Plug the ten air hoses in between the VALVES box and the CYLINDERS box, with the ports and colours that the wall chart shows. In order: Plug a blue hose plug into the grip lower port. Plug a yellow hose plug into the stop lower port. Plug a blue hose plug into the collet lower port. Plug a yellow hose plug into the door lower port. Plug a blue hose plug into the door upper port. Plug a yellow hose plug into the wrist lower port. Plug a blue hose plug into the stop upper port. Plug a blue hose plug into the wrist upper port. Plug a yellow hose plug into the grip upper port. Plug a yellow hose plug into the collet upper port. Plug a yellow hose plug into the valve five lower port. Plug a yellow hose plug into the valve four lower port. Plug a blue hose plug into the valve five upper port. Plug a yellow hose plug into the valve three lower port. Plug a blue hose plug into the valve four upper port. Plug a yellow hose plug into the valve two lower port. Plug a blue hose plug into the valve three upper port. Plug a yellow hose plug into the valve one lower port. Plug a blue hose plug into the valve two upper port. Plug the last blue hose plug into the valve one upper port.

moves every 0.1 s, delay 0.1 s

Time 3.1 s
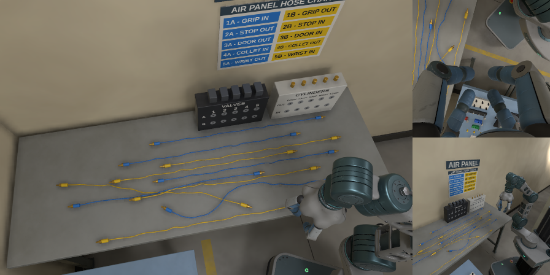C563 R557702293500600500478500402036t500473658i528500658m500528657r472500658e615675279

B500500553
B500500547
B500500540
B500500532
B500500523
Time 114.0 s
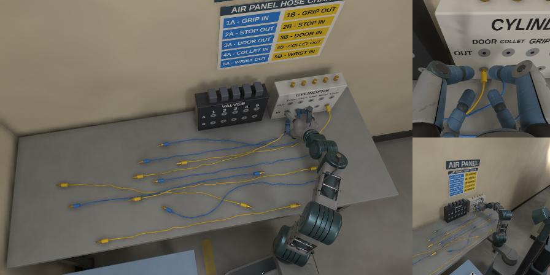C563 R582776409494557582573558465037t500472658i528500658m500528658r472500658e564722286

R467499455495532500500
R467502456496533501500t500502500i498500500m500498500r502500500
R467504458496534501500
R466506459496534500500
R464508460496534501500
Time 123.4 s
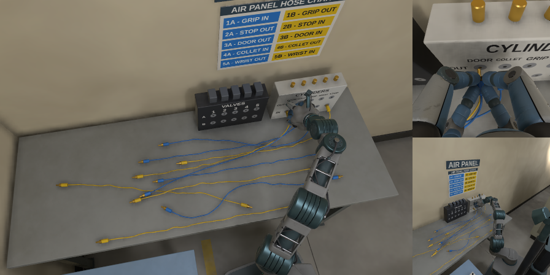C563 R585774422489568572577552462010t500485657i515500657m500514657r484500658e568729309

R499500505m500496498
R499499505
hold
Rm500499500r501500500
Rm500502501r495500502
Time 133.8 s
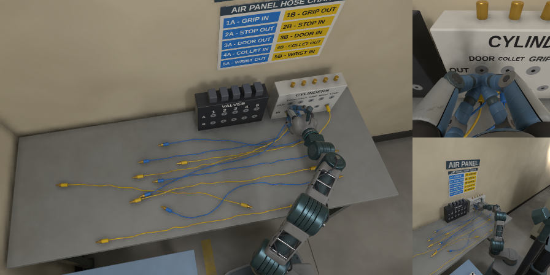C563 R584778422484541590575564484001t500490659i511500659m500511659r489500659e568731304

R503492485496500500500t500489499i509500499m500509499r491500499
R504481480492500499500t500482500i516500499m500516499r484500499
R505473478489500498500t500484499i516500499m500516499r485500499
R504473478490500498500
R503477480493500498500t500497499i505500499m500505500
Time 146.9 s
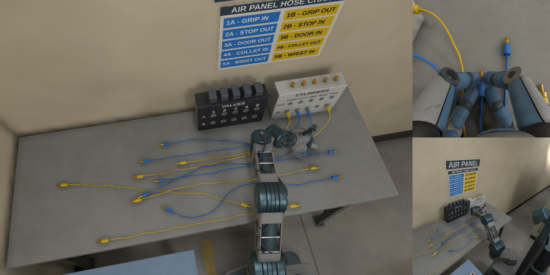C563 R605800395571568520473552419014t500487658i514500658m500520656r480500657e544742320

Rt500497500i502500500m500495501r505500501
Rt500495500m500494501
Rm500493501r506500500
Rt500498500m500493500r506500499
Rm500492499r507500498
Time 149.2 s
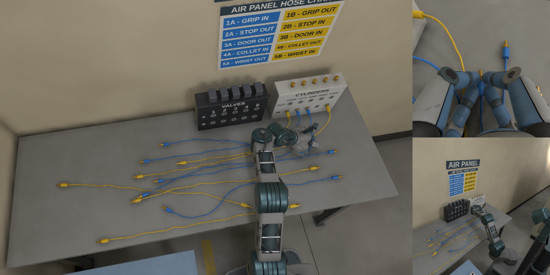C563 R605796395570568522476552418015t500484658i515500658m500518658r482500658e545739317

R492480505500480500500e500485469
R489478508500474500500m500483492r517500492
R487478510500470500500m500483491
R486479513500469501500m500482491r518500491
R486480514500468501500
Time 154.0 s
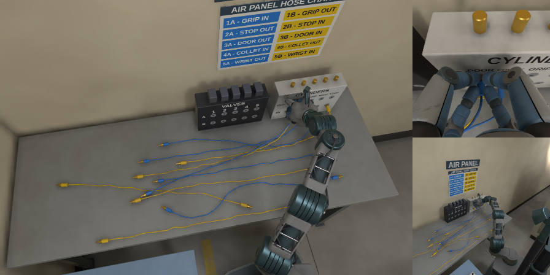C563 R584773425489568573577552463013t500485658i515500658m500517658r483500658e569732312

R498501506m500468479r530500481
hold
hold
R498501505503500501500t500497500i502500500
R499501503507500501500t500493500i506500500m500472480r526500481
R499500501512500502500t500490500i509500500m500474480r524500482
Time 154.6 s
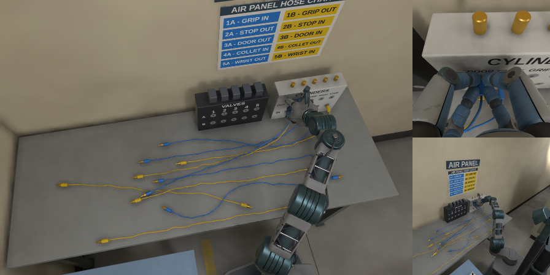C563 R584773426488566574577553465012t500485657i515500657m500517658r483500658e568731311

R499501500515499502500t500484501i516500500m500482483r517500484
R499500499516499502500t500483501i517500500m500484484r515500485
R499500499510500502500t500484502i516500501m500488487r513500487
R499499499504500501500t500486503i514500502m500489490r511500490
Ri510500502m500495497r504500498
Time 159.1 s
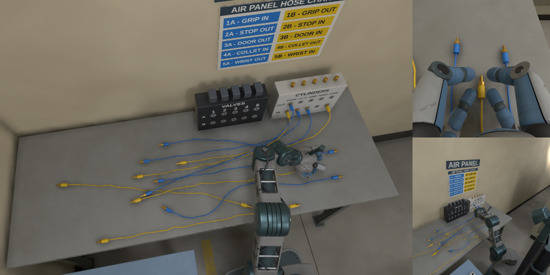C563 R606796369572568512464552422032t500474657i525500657m500526658r475500657e542734301

R500511500t500505500i495500500m500495500r505500500
R500507500
R500505500t500505500i495500500m500495500
R500504500t500505500i495500500m500495500r505500500
R500504500t500505500i495500500m500501500r499500500
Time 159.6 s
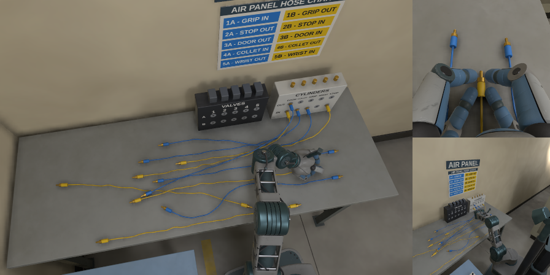C563 R605800369572568512464552423022t500479657i521500657m500520657r479500657e542734301

R500504500499500500500t500505500i495500500
Rt500505500i495500500
Rt500505500i495500500
Rt500505500i495500500
R500503500t500505500i495500500
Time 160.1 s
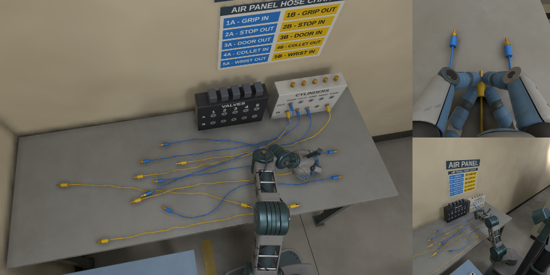C563 R606800369572568512464552422014t500487658i514500658m500520657r480500656e542734302

Rt500497500i502500500m500495501r505500501
Rm500494501r506500501
Rt500495500m500494501r507500501
Rt500498500m500494500r507500500
Ri501500500m500493499r507500499
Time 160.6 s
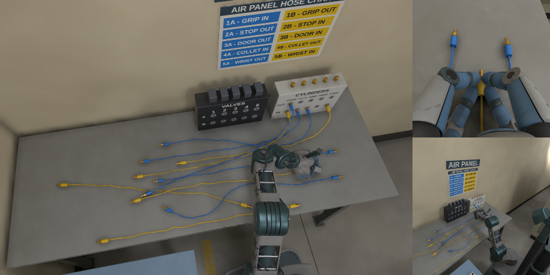C563 R605800369572568512464552422015t500484658i515500658m500519659r481500659e541734302

Rr508500498
Rm500492497r508500497
hold
Rm500491496r509500496
hold
Rm500490495r510500495
hold
Rm500489494r511500494
R502504500
Rm500488494r512500494
Rm500488494r512500494
R502502500m500487494r513500494
R502499500r513500494
R501495500m500486493r514500493
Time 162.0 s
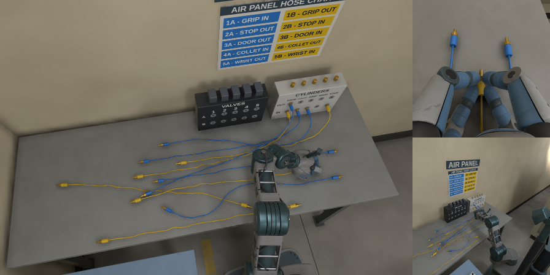C563 R605800369572568512464552422015t500484658i515500658m500518659r482500659e542734302

R501491500
R501487501500498500500m500485493r515500493
R501485504500494500500m500485492r515500492
R503483510500488500500m500484492r516500492
R506481518500481500500
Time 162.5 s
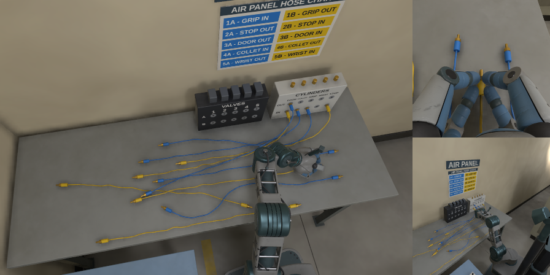C563 R606794370571569516469551420015t500484658i515500658m500518658r482500658e542732298

R510481526500476500500r517500492
R512484531501472500500m500483491r517500491
R513488534501470500500
R513490534501470501500m500482491r518500491
R512492535501469501500m500482490r518500490
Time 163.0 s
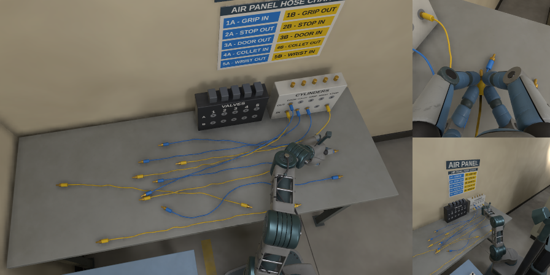C563 R611786386556569546508551414014t500484658i515500658m500518658r482500658e550727292

R512495535501469501500m500481490r519500490
R512496535501469501500
R512498536501469500500
R512500537501469500500m500480490r520500490
R511502540501469501500m500480489r520500489e552518537
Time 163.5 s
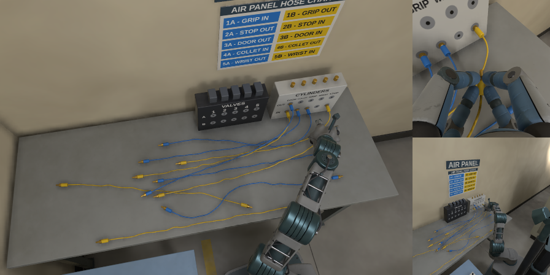C563 R616784406524569569552551431014t500484658i515500658m500518658r482500658e567729302

R511505539501471501500m500479489e555522539
R508508535501474501500r521500489e553524538
R505508528501479501500
R502509521501485501500m500478488r522500488
R501508513501491501500
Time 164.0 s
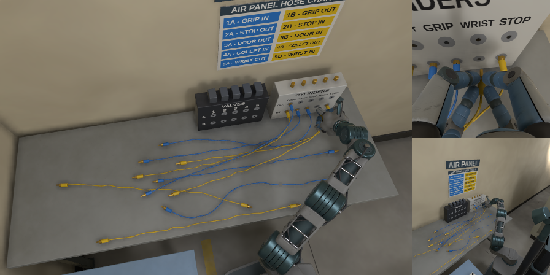C563 R619787423492569572576551460014t500484658i515500658m500518658r483500658e590740319

Rm500477488
Rm500477488
Rm500477487r523500487
Rm500476487
Rm500476486
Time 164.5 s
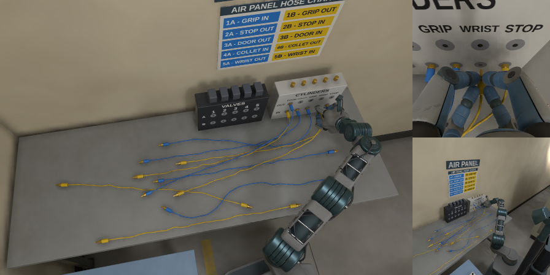C563 R619788426487568572578552464014t500484658i515500658m500518658r483500658e593741321

R499500501r524500487
R498500503m500475486
R498500505r524500487
R498500506m500475485r525500486
R498500506
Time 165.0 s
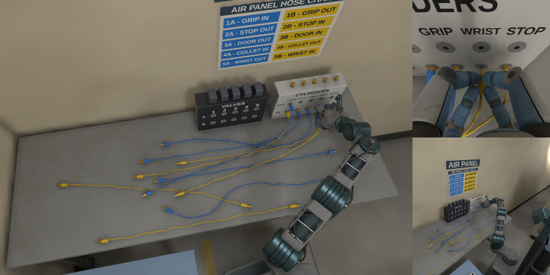C563 R619788427487568572578552464014t500484658i515500658m500517658r483500658e593741322

R499499506m500474485
R500499505r525500486
R499500504m500474484r526500485
Rm500473484
hold
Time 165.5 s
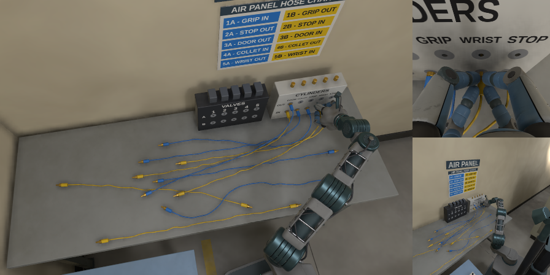C563 R618788429487569572578552464014t500484658i515500658m500517658r483500658e593742323

hold
Rm500473483r527500484
R498500503m500472483
R498500505
R498500505
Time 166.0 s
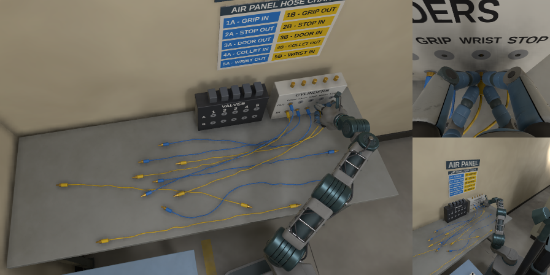C563 R618788430487568572578552464014t500484658i515500658m500517658r483500658e593742324

R499500505501500500500r528500483
R499500506m500471482
R498501506502499500500
hold
R498501506r529500482
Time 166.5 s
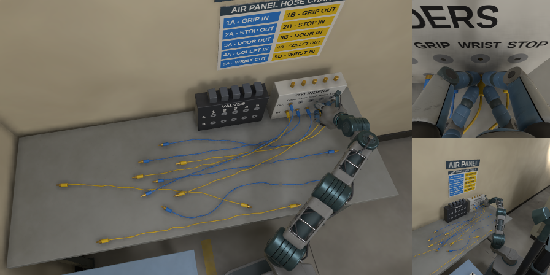C563 R618788431487568572578552465013t500484658i515500658m500517658r483500658e594743324

R497501507m500470482
hold
R497501506m500470481
R497500505502500500500r530500481
R497501506
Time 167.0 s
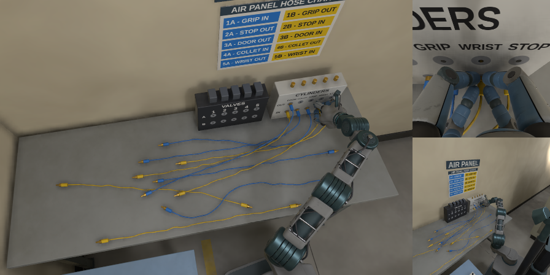C563 R618788431487568572578552465013t500485658i515500658m500517658r483500658e594743324

Rm500469481
Rm500469480
Ri501500500r531500480
hold
R498501506
Rm500468480
R498501505502500500500t500494501i506500501m500472481r527500481
R498501503507500501500t500493501i507500501m500473481
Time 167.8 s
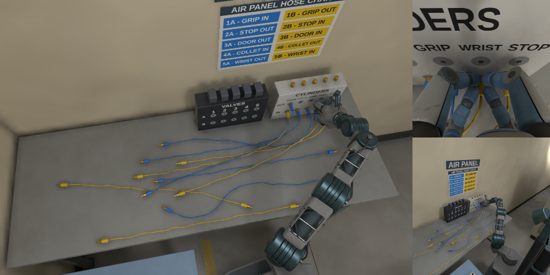C563 R618788432487567573578553465012t500485657i515500657m500517658r483500658e594743324

R499501501512500502500t500490500i509500500m500475481r525500481
R499501499515500503500t500483501i516500501m500483484r517500484
R499500499515500503500t500483501i517500501m500485485r516500485
R499500499510500502500t500484502i516500502m500487487r514500487
R499499500t500487502i513500502m500490490r511500490
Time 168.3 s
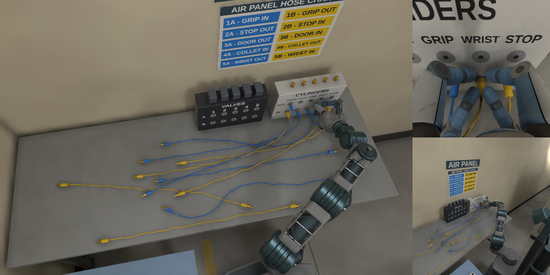C563 R618788431485549586575562478024t500473655i526500655m500516652r484500652e592743319

Rt500490502i509500502m500496497r504500497
Rt500500501i497500500m500506505r495500504
Rt500506499i489500497m500507506r494500505
Rt500508499i487500497m500503504r497500504
R500502502500500500500i490500497r500500501
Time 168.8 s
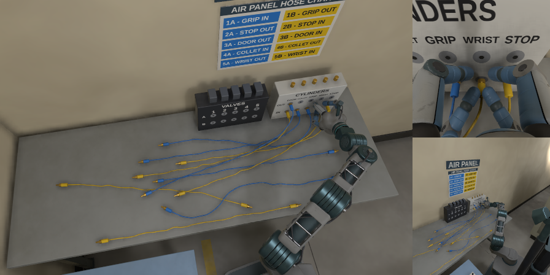C563 R618788431485548586575562478023t500474655i523500654m500516653r484500653e592743319

R500501500
Rt500497503i507500504m500513505r488500505
Ri509500504m500515505r485500505
Rt500497502m500517506r484500506
Rt500497501m500508502r494500502
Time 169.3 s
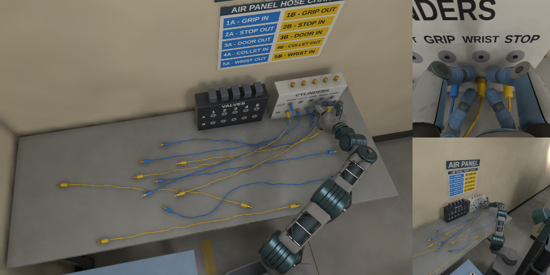C563 R618788431485548586575562478034t500475657i526500657m500528657r472500658e592743319

Rt500497501m500501500r501500500
Ri502500501m500497499r503500499
Rt500496501
Ri502500501
R500496498i502500501
R500491493i502500501
R502481484496500499500t500498501
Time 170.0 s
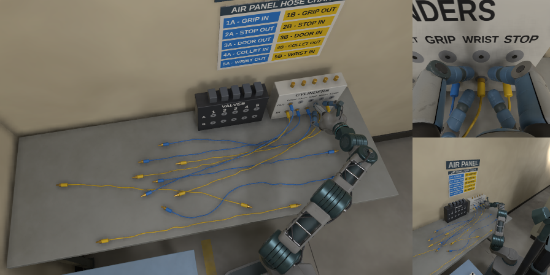C563 R618786430485548586575562478038t500471658i528500658m500528657r472500658e592742318

R504473477491501498500t500501500i500500499
R505474476492509499500i499500500
R504481477495518500500
R502488475496525500500t500501500
R504493473496530500500
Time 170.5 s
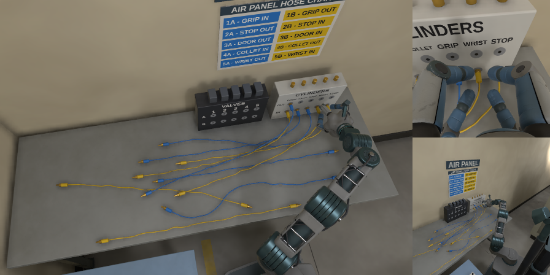C563 R621776417504557582568559456037t500472658i527500658m500528657r472500658e579732307

R505498473496531500500
R505501473496532500500t500501500i499500500r501500500
R505503474496532501500t500505498i493500497m500493497r507500497
R504505476496532501500t500502500i499500500m500498500r502500500
R504506477497532501500t500506498i492500497m500492497r508500497e478507505
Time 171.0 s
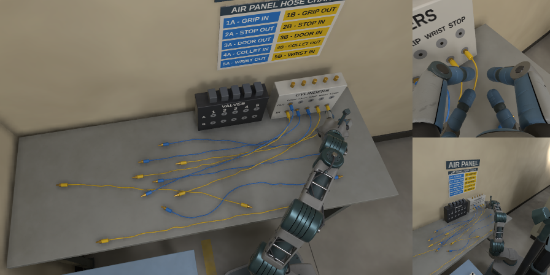C563 R624776403544562565532556424030t500475657i523500656m500524656r476500656e560728299

R504508477497532501500t500509496i486500494m500487495r513500494
R503511477497532502500t500499500i502500501m500501501r498500501
R505514479497532502500
R504517482498529502500
R502518485498525502500
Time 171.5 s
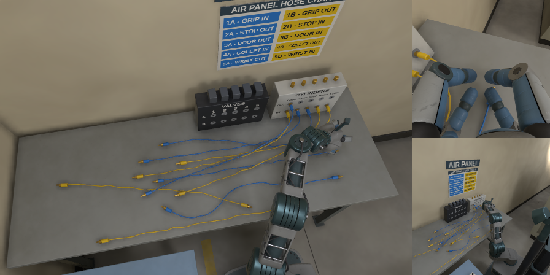C563 R627782391568567531485554417029t500475657i524500657m500524657r476500657e555734309

R502517490498520501500t500499501
R502515495499515501500
R501510498
R500504499499503500500
Rm500501500
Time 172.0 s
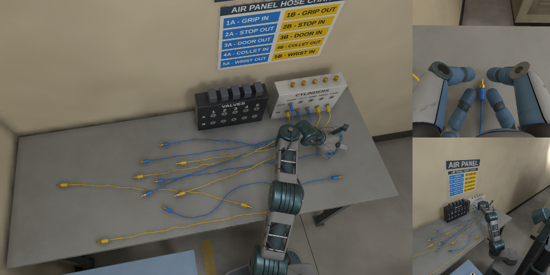C563 R628788388572568514466552421031t500474658i525500658m500525657r474500657e555739319

R500500500
hold
hold
R501509500500501500500
R501518499
R500522500500501500500
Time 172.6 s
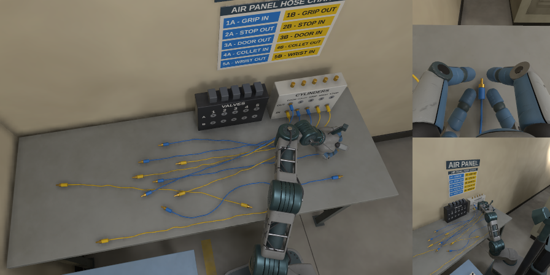C563 R628791388572568513465552422032t500474658i525500658m500526657r474500657e555740320

R499520500
R500516500
R500511500t500506500i495500500m500496500r505500500
R500506500
R500504500t500506500i495500500m500496500r505500500
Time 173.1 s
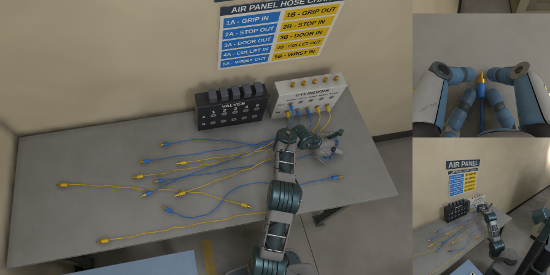C563 R628799388572568513465552422028t500477658i523500658m500524657r476500658e555742320

R500504500t500506500i495500500m500495500r505500500
R500504500t500506500i495500500r505500500
Rt500506500i495500500m500502501r499500500
R501503500500500500500t500506500i495500500m500502500r499500500
Rt500506500i495500500
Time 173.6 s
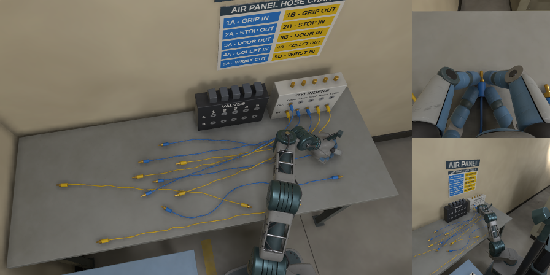C563 R628800388572568513465552422015t500486658i516500658m500520657r480500658e555742320

Rt500506500i495500500
Rt500506500i494500500
Rt500495499i502500499m500495501r505500500
Rt500494499m500494501
Rm500493501r506500500
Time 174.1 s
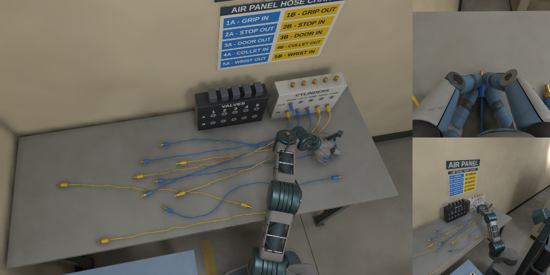C563 R628800388572568513465552422011t500489658i514500658m500520657r481500658e555742320

Rm500493500r506500500
Rt500499500m500493499r507500499
Rm500492498r508500498
Rm500492497r508500497
Rm500491496r509500496
hold
Rm500490495r510500495
R502503501
Rm500489495r511500495
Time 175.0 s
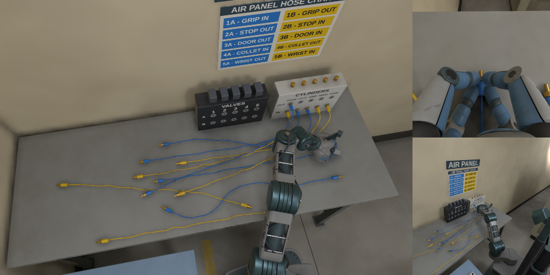C563 R628800387572568513465552422014t500485658i515500657m500518659r482500659e555742320

Rm500489494r511500494
hold
Rm500488494r512500494
Rm500488494r513500494
Rm500487494r513500494
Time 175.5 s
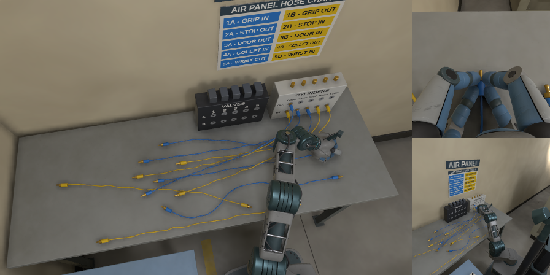C563 R628800388572568513465552422014t500485658i515500657m500518658r482500658e555742320

Rm500487493r513500493
R500501500m500486493r514500493
R500498500
R500494500m500485493r515500493
R501490500r515500492
R500488501500498500500m500484493r516500492
R500487502500494500500m500484492
R501485506500488500500m500483492r517500492
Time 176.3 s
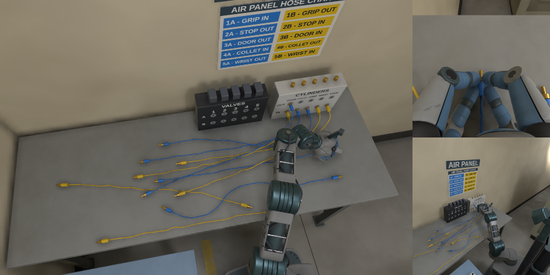C563 R628796388572568515467552421014t500485658i515500657m500518659r482500658e555740318

R503482511500482500500m500483491r517500491
R504480516500477500500m500482491r518500491
R504479520500472500500
R504480522501470500500
R505482522501470500500m500481490r519500490
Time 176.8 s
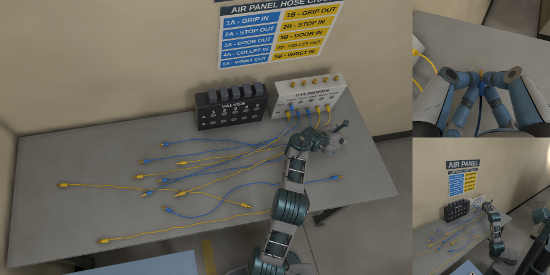C563 R629786396561568540500551414014t500485658i515500657m500518658r482500658e559733307

R504484523501470500500
R504485524500470501500m500480490r520500490
R504486524500470501500
R505487525501470501500m500479489r520500489
R504487527501469501500r521500489
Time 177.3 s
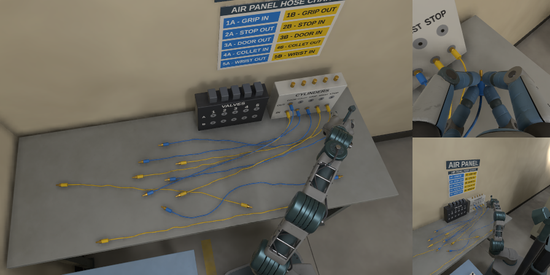C563 R630778410532568566543551426014t500485658i515500657m500518658r482500658e572731307

R504488529501469501500
R504491528501471500500m500478488
R503493527501475500500r522500488
R501496523500480501500
R500499517500485501500m500477488
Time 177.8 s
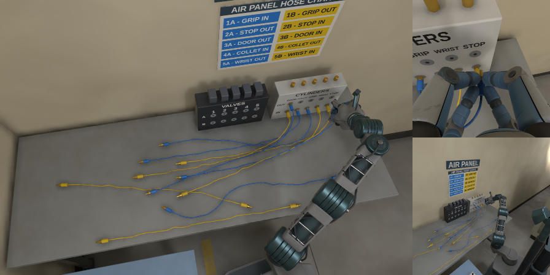C563 R631773424498568573573551455014t500485658i515500657m500518658r483500658e599738321

R500500511501491501500m500477487
Rr523500488e512508507
Rm500476487r523500487
Rm500476487
Rm500476486r524500487
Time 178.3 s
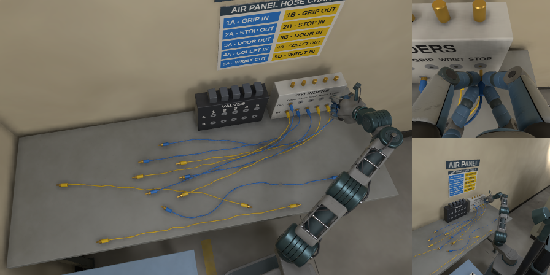C563 R630773428489568572577552463014t500485658i515500657m500518658r483500658e605741325

Rm500475486r524500487
Rr524500486
Rm500475485
hold
Rm500474484r525500485
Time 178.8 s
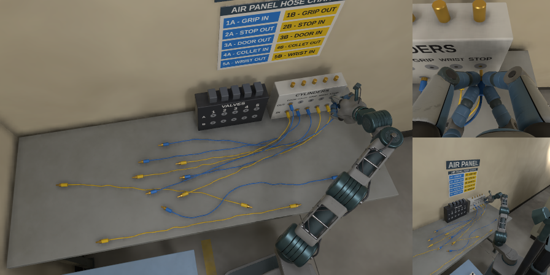C563 R630773428489568572577552463014t500485658i515500657m500517658r483500658e605741325

hold
hold
R499501500m500473484r526500484
R499502501
R499501503
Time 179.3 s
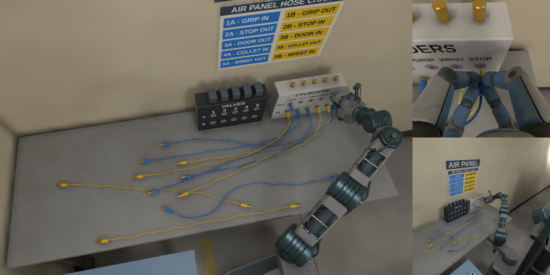C563 R630773428489568572577552463013t500485658i515500657m500517658r483500658e605742325

R499500504
R499500504m500472483
R499500505r527500483
R500500505
R499499505
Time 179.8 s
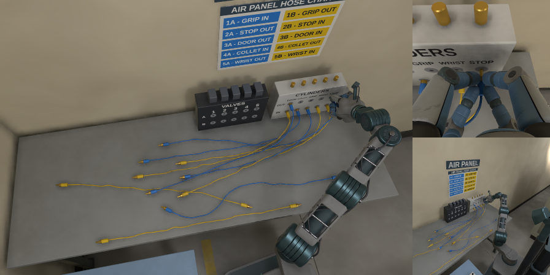C563 R630774430489568572577552463013t500485658i515500657m500517658r483500658e606742326

R498499504m500471482
Rr528500483
hold
Rr528500482
Rm500470481
